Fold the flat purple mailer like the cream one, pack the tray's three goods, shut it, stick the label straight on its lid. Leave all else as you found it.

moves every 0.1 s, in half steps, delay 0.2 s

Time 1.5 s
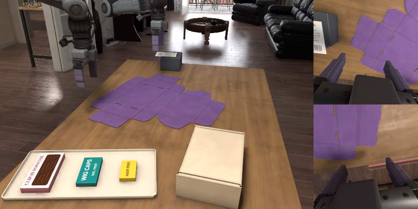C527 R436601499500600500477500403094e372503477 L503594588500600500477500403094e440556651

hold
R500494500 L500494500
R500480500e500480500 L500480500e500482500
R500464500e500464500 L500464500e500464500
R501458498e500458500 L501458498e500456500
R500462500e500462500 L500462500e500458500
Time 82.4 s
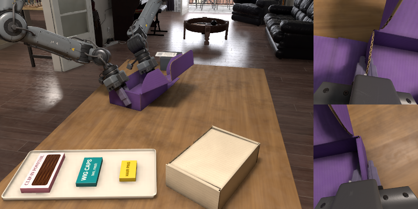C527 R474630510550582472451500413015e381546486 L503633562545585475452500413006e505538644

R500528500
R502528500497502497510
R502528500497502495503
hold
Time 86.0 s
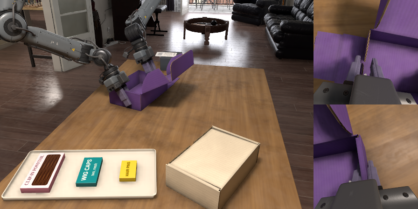C527 R474631511550582473451500413013e381546486 L496617565537591480452500412026e505534654

L500458518507500513488e423512555
L508478527507500513500e398520549
L518496531507500513500e387524533
L527504535507500513500e378528514
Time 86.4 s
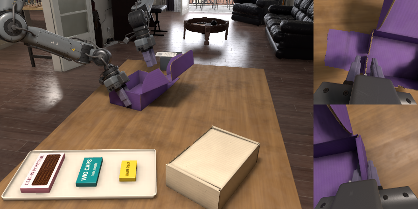C527 R474631511550582473452500413013e381546486 L496609569527595485452499412024e489536666

L525504537507500513500e375530492
L527504543509500512493e374530470
L534508556509498512500e367530443
L543512568510498514500e374532410
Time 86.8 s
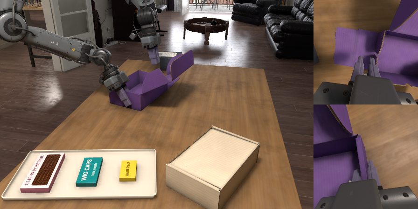C527 R474631511550582473452500413013e381546486 L501610577517598490451499413005e461542664

L550520581512500516495e402534373
L555526584513500520500e447532344
L552534582510500518500e496524380
L547542577506500509500
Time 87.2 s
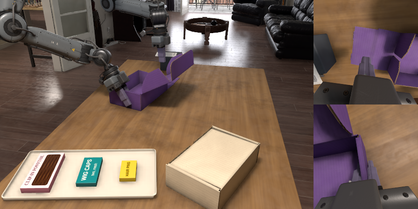C527 R474631511550582473452500413013e381546486 L511614594504600497452500412000e439549638

L538548559
L514550515
R500508500501502496500 L494546483
R500508498506502492500 L490528484
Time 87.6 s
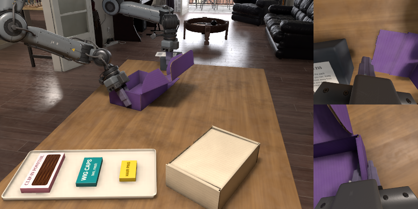C527 R474631511549582473452500413013e381546486 L517625605500600500452500412000e447550644

R500508498510500489500 L493514489
R500508498512500489500 L495510489
R500508498510500489500 L495500489
L494478483
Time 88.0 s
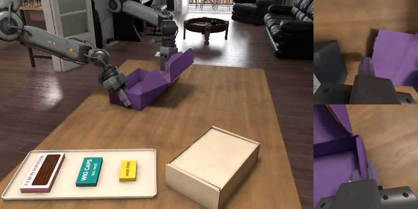C527 R474631510553582479451509413013e378544484 L515629601500600500452500412000e450548649

R502508500497500497500 L489462478
R502508501490500500500 L485460473
R502508501488500503500 L480460466
R503510503488500503500 L476456460
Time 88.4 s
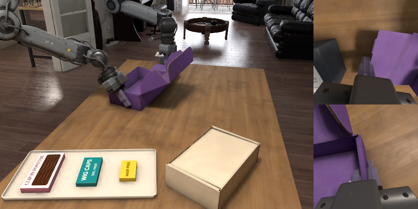C527 R474631510552582477451507413013e378544484 L514623598501600501452501412000e445549643

R502508501490498500500 L472452451499500502521
L470448443
R502508501497500497500 L470448435500500498540
L475454430496498493540
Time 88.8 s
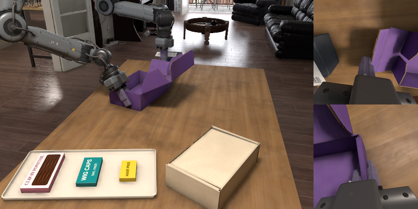C527 R474631510549583473451500413013e380546487 L508612588500600500452500413000e437550629

L484466434492498485540e523504538
L493480446490500482540e560508580
L500490455487502480540e602500612
L499496461487500480540e639484619
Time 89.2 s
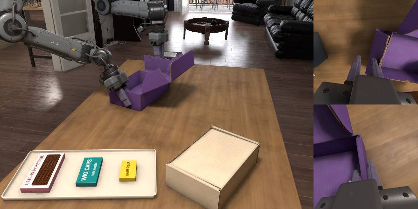C527 R474631510549583472450500413013e381546487 L504605575509599496452501412039e442550637

L496500474490500482536e656470605
R500508502 L494502483490500484500e655456583
L494500483489500486500e651446555
L494500483489502486505e640440529
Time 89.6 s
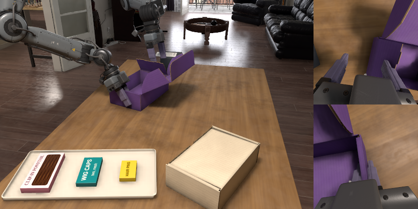C527 R474631510549583472451500413013e380546487 L503604568523597489452501412089e474544659

L495504487490502486500e627442505
L493506487491500488500
L493506487491500488500
L495506489491500488500e589456452
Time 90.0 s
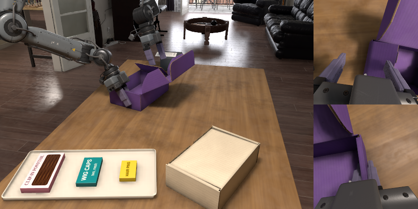C527 R474631510549583472450500413013e381546487 L503605565534592482452500412094e503532661

L496508491493500487500e578462437
L496512491492500485500e573466417
L500512492492500485500e563470403
L499514494492500485500e549476394
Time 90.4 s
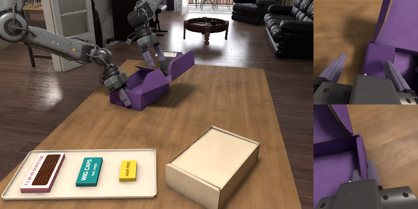C527 R474631510549583472450500413013e381546487 L503606563544587476452500412094e522523646

L501516494493500487500e527490414
L499522494e500508457
L495528495
L495532497502500500500
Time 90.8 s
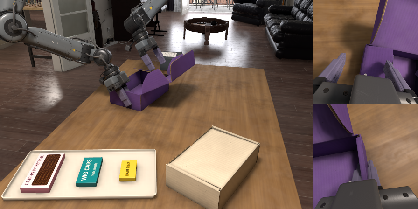C527 R474631510549583472450500413013e381546487 L503609561551582472452499412094e528520629

L496534499
L499536502
L499540504502500500496
L501542506
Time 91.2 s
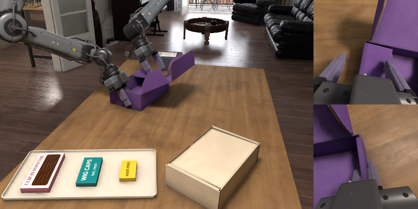C527 R474631510549583472450500413013e381546487 L502617560551581472452500412094e524525629

L501540506500500500484
L499540506
L499536504502500500483
L499532502e487512499
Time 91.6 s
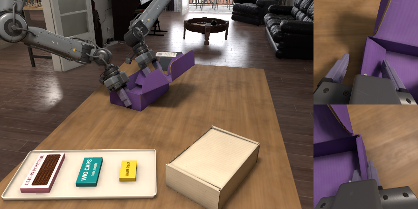C527 R474631510549583472451500413013e381546487 L503625561551581472452500412078e520529630

L499524502e493506497
hold
hold
hold
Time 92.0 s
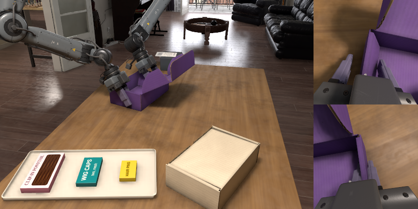C527 R474631510549583472451500413013e381546487 L502630561551581472452500412062e518531629

L500500502500500500488
hold
hold
hold
hold
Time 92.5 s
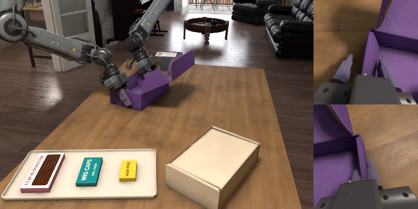C527 R474631510549583473451500413013e381546487 L502630561551582472452500412050e518531629

hold
R498508500 L500498502500500500476
L500494502
L501494504502500500464
L503498505
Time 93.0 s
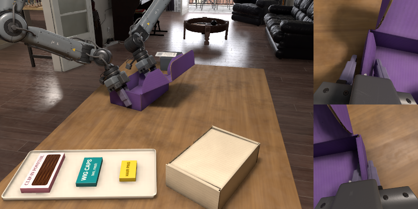C527 R474631511549583473451500413013e381546487 L502630561550582472452499412031e518530630

hold
hold
hold
hold
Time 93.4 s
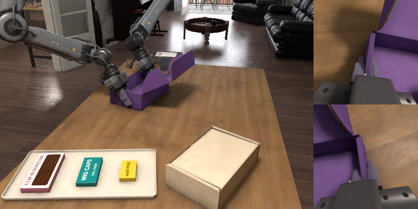C527 R474631510549583472451500413013e381546487 L503629562551582472452500413013e519530630

L495504495500498500508
L495512497
L495518497
L495524497
L495526497500498500508
